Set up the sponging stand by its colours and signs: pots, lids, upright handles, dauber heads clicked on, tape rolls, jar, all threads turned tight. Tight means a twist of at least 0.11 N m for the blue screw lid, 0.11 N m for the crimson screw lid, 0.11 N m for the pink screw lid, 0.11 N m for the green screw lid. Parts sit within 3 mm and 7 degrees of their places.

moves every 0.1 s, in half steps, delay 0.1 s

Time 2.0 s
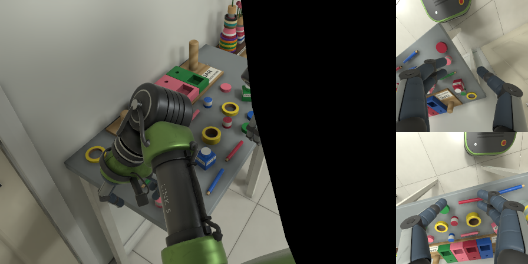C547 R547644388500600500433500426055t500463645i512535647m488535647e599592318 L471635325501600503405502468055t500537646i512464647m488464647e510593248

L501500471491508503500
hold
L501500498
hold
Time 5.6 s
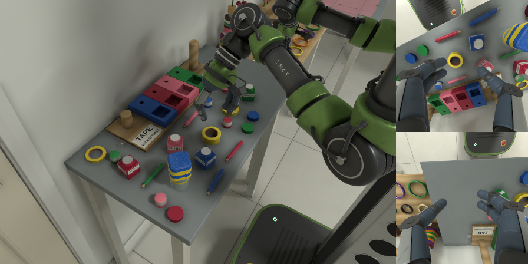C547 R573645476500600500451500413055t500463645i512535647m488535647e640592418 L514635395500600500414500449055t500537646i512464647m488464647e569593328

hold
hold
hold
hold
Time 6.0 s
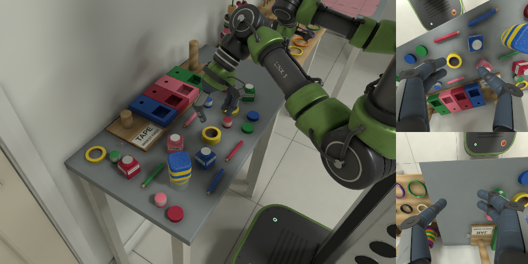C547 R573644475500600500451500413055t500463645i512535647m488535647e640592418 L514635394500600500414500449055t500537646i512464647m488464647e569593328

hold
hold
hold
L470520497500514500500
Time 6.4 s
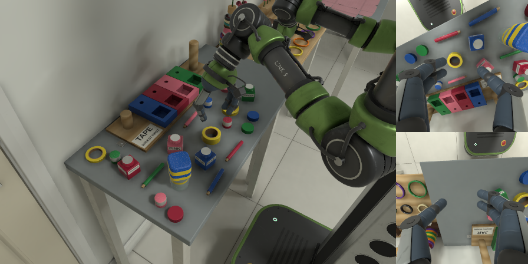C547 R573644475500600500451500413055t500463645i512535647m488535647e640592418 L514635395500600500414500449055t500537646i512464647m488464647e569593329

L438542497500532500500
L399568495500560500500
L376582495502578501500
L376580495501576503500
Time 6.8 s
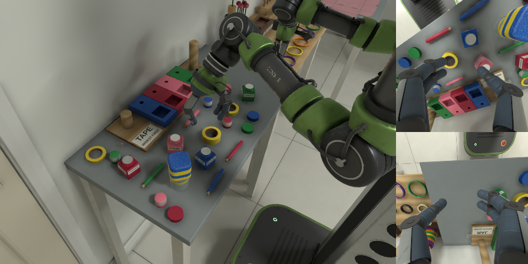C547 R573644475500600500451500413055t500463645i512535647m488535647e640592418 L503642395501600500405501468055t500537646i512464647m488464647e569593330

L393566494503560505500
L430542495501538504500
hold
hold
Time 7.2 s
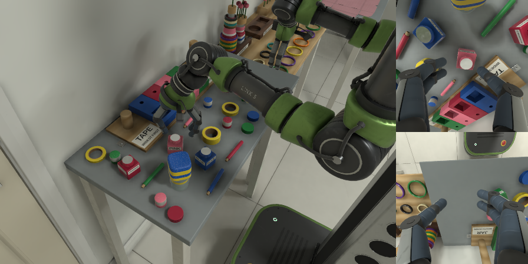C547 R573644475500600500451500413055t500463645i512535647m488535647e640592418 L487653394500600500400500501055t500537646i512464647m488464647e566593334

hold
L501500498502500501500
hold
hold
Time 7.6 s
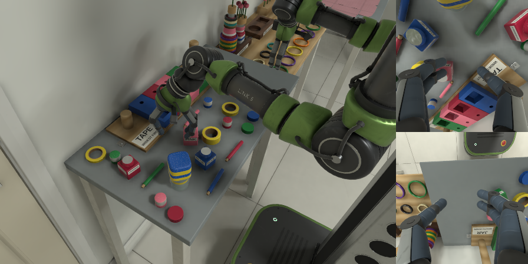C547 R573644475500600500451500413055t500463645i512535647m488535647e640592418 L486653394500600500400500502055t500537646i512464647m488464647e566593334

hold
L518484491506478495500
R497498495 L534470484511454491500
R477498474500496500500 L550456476519426485500
